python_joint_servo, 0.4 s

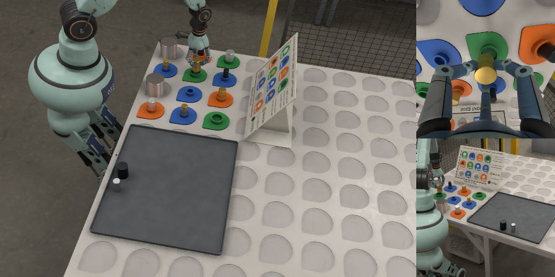R joints -30 36 110 -9 28 -16, 387 238 86, 0 0 -100, 60 80 0, 33, tips 0 -24 146, 21 13 146, -21 12 146. Torso joints 278. Base. Camera 595 -1305 1292, -5 67 -74, 98 16 7
arm.servo_j([-0.524, 0.623, 1.914, -0.149, 0.495, -0.277])
arm.gripper.move(0.033)
arm.move_thumb(0.000, -0.024, 0.146)
arm.move_index(0.021, 0.013, 0.146)
arm.move_middle(-0.021, 0.012, 0.146)
torso.move(0.278)
base.move(0.000, 0.000, 0.000)

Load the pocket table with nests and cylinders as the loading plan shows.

arm.servo_j([-0.542, 0.636, 1.905, -0.144, 0.490, -0.264])
arm.gripper.move(0.018)
arm.move_thumb(0.000, 0.001, 0.132)
arm.move_index(-0.010, -0.008, 0.124)
arm.move_middle(0.009, -0.005, 0.126)
